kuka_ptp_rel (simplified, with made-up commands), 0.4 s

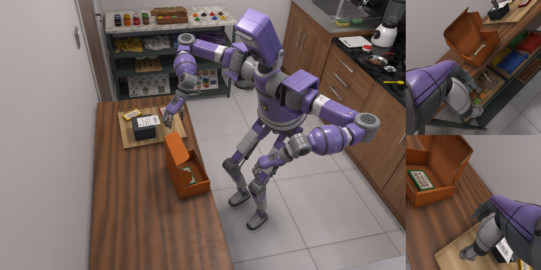R joints 129 67 -110 130 55 -61 65, 469 -202 968, 0 0 -100, 99 16 0, 74, tips 15 2 124, 21 91 125, 3 91 125, -12 92 121. L joints 106 103 -81 128 102 -52 -19, 368 331 993, 0 0 -100, -77 64 0, 40, tips 15 -19 124, 21 -74 126, 4 -75 126, -13 -75 122. Torso joints 427. Base. Camera 1139 869 2030, -46 -58 -67, -80 60 2

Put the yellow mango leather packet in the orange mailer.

R: PTP_REL {A1 0.00, A2 -0.06, A3 0.01, A4 0.01, A5 -0.01, A6 -0.05, A7 0.06}
R: GRIP(74.3)
L: PTP_REL {A1 0.00, A2 0.02, A3 -0.03, A4 -0.05, A5 0.06, A6 0.02, A7 -0.10}
SET_base({forward -8.8, left -64.6, turn_left 5.48})
